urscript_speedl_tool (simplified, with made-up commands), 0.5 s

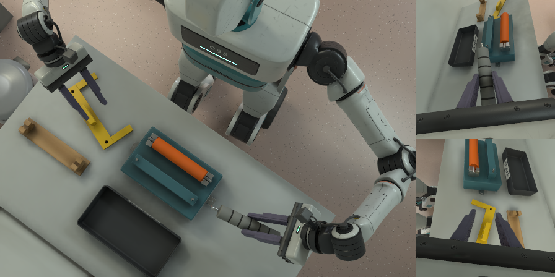R -295 1182 275, 34 78 -53, -70 -17 -69, 51. L 112 1141 -29, -70 71 11, 38 24 89, 33. Base. Camera 1295, 1 99 16, 100 -1 0

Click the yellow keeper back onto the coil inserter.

right: speedl(in_tool([-0.119, 0.033, -0.031, 0.03, 0.05, 0.43]), a=5)
right: rq_move(162)
left: speedl(in_tool([0.000, 0.000, 0.000, 0.00, 0.00, 0.00]), a=5)
left: rq_move(254)
set_base([0.000, 0.000, 0.000])
